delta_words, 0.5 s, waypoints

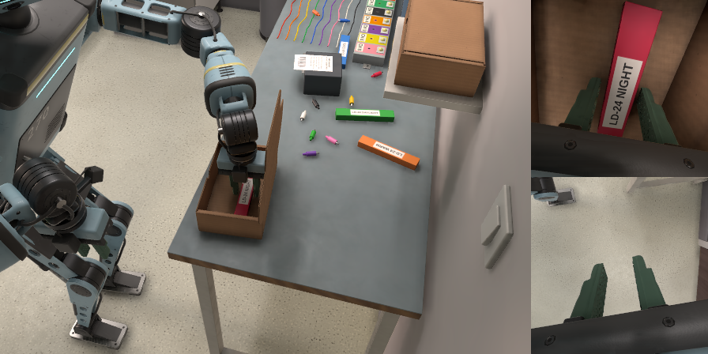R -314 779 503, 8 99 10, 98 -6 -17, 30. L -45 936 781, 4 100 0, 98 -4 -18, 41. Base. Camera 1760, 0 75 66, 100 0 0

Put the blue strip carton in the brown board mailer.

R right 0 L left 10 up 90 away 46 tipaway 0 B500500500
